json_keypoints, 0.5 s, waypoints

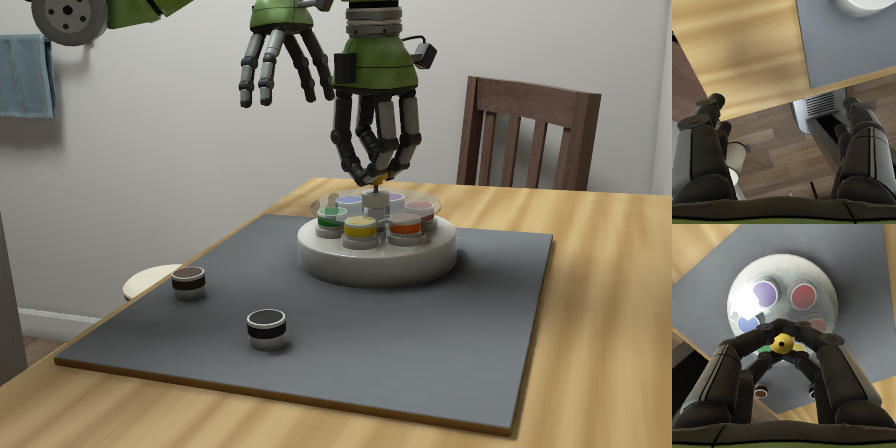R 542 77 114, 0 -1 -100, 87 -49 0, 0, tips 20 -5 145, 18 1 145, -18 2 144, -18 -5 145. L 346 302 167, 11 -12 -99, -28 -96 9, 126, tips 18 74 147, 18 -74 147, -18 -74 147, -18 74 147. Base. Camera 771 -701 311, -32 90 -30, 94 33 -3
{"right": {"points": [542.2, 77.9, 234.1, 533.6, 81.9, 114.0, 551.0, 72.1, 114.1], "thumb": [19.6, -4.6, 144.8], "index": [18.4, 1.4, 145.0], "middle": [-18.4, 1.6, 143.9], "ring": [-18.4, -4.6, 145.2]}, "left": {"points": [333.5, 316.2, 285.0, 325.9, 231.7, 173.0, 366.4, 371.5, 160.1], "thumb": [18.4, 74.0, 146.6], "index": [18.4, -74.1, 146.5], "middle": [-18.4, -74.1, 146.5], "ring": [-18.4, 74.1, 146.5]}, "base": [0.0, 0.0, 0.000]}

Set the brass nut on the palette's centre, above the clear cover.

{"right": {"points": [542.7, 77.7, 225.5, 534.2, 81.8, 105.4, 551.6, 72.0, 105.5], "thumb": [18.6, 5.3, 139.8], "index": [18.4, -14.0, 136.0], "middle": [-18.4, -12.4, 136.9], "ring": [-18.4, 12.3, 136.3]}, "left": {"points": [332.9, 315.0, 285.4, 325.5, 231.0, 173.1, 366.0, 370.8, 160.8]}, "base": [0.0, 0.3, 0.000]}
